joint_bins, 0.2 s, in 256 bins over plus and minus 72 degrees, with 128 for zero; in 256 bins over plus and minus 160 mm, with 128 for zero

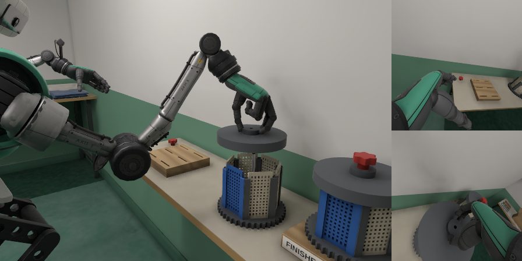R joints 61 11 20 97 -32 -112 16, 541 -478 224, 1 0 -100, 48 -88 0, 36, tips 15 20 124, 24 70 125, 6 72 125, -10 42 56, -22 42 51. L joints -14 81 39 121 112 -51 39, 473 241 263, -1 -76 -64, -100 0 2, 96, tips 15 12 123, 21 -106 124, 4 -106 125, -13 -107 122, -28 -104 102. Torso joints 191. Base. Camera -35 -868 413, 67 69 -28, 71 -70 -1

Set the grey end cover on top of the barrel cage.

125 128 131 128 130 131 127 56 128 128 128 128 128 128 128 128 128 128 128 128 128 128 128 128 128 128 128 128 128 128 255 128 128 128 128 128 128 128 128 128 128 128 128 128 128 128 128 128 128 128
